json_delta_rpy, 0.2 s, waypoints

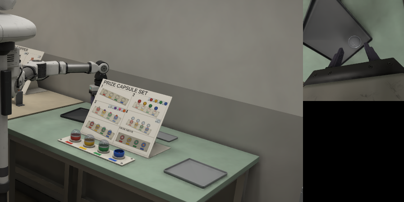R 893 36 926, -1 1 -100, 92 -40 -1, 63. Base. Camera -867 -1486 1610, 80 53 -26, 57 -81 10

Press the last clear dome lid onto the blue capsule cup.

{"arm": {"position": {"x": 1.7, "y": -3.1, "z": -8.0}, "rotation": {"roll": 0.1, "pitch": -0.4, "yaw": -0.1}}, "base": {"forward": 0.2, "left": 0.0, "turn_left": 0.0}}
